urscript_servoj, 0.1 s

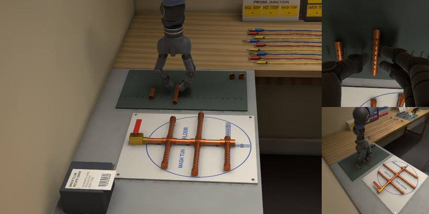R joints 110 25 -119 85 -72 20 -60, 878 -156 54, -1 0 -100, -88 -48 1, 17, tips 0 -21 176, 15 19 178, -15 19 178. Torso joints 551. Base. Camera -18 1129 913, 51 -68 -52, -82 -58 -5
servoj([1.9276, 0.4299, -2.0733, 1.4793, -1.2566, 0.3521, -1.0436])
rq_move(226)
set_thumb([0.000, -0.021, 0.176])
set_index([0.015, 0.019, 0.178])
set_middle([-0.015, 0.019, 0.178])
set_torso([0.551])
set_base([0.000, 0.000, 0.0000])

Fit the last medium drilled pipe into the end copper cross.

servoj([1.9071, 0.4317, -2.0754, 1.4817, -1.2419, 0.3296, -1.0345])
rq_move(224)
set_thumb([0.000, -0.022, 0.176])
set_base([0.000, 0.000, 0.0002])
